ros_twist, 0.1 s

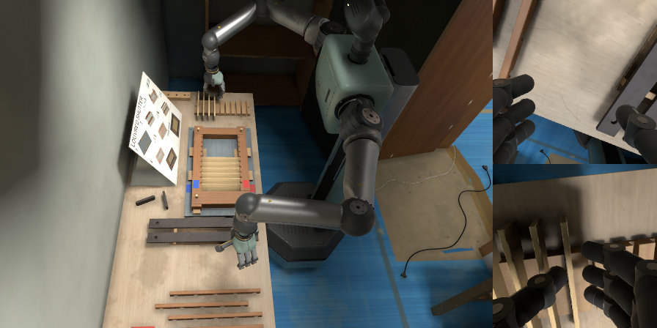R 526 -357 59, -10 0 -100, -99 3 10, 13, tips 0 -16 145, 23 14 147, 0 14 146, -23 15 147. L 454 505 136, 0 -1 -100, 36 -93 1, 72, tips 0 46 145, 23 -44 147, 0 -44 146, -23 -44 147. Base. Camera 565 969 1289, -11 -58 -81, -99 7 9

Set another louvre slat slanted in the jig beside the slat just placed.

right_twist: {linear: {x: 0.003, y: 0.002, z: -0.045}, angular: {x: 0.02, y: 0.03, z: 0.05}}
right_gripper: {position: 0.013}
right_thumb: {thumb_x: 0.000, thumb_y: 0.000, thumb_z: 0.000}
right_index: {index_x: 0.000, index_y: 0.000, index_z: 0.000}
right_middle: {middle_x: 0.000, middle_y: 0.000, middle_z: 0.000}
right_ring: {ring_x: 0.000, ring_y: 0.000, ring_z: 0.000}
left_twist: {linear: {x: 0.000, y: 0.000, z: 0.000}, angular: {x: 0.00, y: 0.00, z: 0.00}}
left_gripper: {position: 0.072}
left_thumb: {thumb_x: 0.000, thumb_y: 0.000, thumb_z: 0.000}
left_index: {index_x: 0.000, index_y: 0.000, index_z: 0.000}
left_middle: {middle_x: 0.000, middle_y: 0.000, middle_z: 0.000}
left_ring: {ring_x: 0.000, ring_y: 0.000, ring_z: 0.000}
cmd_vel: {linear: {x: 0.000, y: 0.000}, angular: {z: 0.00}}
